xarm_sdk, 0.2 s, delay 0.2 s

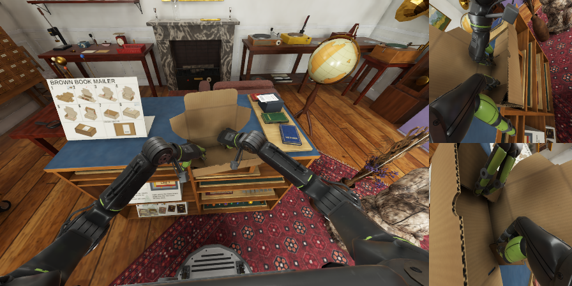R 563 -93 876, 46 -11 -88, 55 81 18, 0, tips 8 39 122, 17 51 125, 6 45 62, -10 43 56, -22 42 51. L 450 60 889, 16 9 -98, -59 81 -2, 96, tips 15 12 123, 21 -105 124, 4 -106 126, -12 -103 122, -28 -104 103. Base. Head -4 47. Camera 98 -7 1393, 68 -5 -73, -7 -100 0
right.set_servo_cartesian([562.6, -93.2, 876.2, 168.2, 25.7, 140.5])
right.set_gripper_position(0)
right.move_thumb(8.2, 38.6, 122.3)
right.move_index(16.7, 51.0, 125.3)
right.move_middle(6.1, 44.5, 62.5)
right.move_ring(-10.3, 42.8, 55.7)
right.move_little(-21.9, 41.9, 51.1)
left.set_servo_cartesian([449.9, 59.6, 888.8, -178.8, 10.4, -143.9])
left.set_gripper_position(850)
left.move_thumb(14.8, 12.2, 123.0)
left.move_index(20.7, -105.3, 124.3)
left.move_middle(3.9, -106.2, 125.5)
left.move_ring(-11.8, -103.5, 122.2)
left.move_little(-27.5, -103.7, 102.6)
base.move(0.0, 0.0, 0.0)
head.move(-3.9, 46.9)

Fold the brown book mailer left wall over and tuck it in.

right.set_servo_cartesian([559.9, -90.5, 859.9, 169.6, 24.7, 141.9])
right.move_thumb(20.1, 75.7, 102.2)
right.move_index(25.4, 11.7, 98.8)
right.move_middle(6.0, 44.5, 62.4)
right.move_ring(-10.5, 42.7, 55.7)
right.move_little(-21.2, 41.0, 51.8)
left.set_servo_cartesian([459.5, 67.0, 882.2, -177.1, 14.8, -149.5])
left.move_thumb(14.7, 12.2, 123.3)
left.move_index(21.4, -105.6, 124.5)
left.move_middle(3.9, -106.0, 125.6)
left.move_ring(-13.0, -104.6, 122.1)
left.move_little(-27.8, -104.0, 102.7)
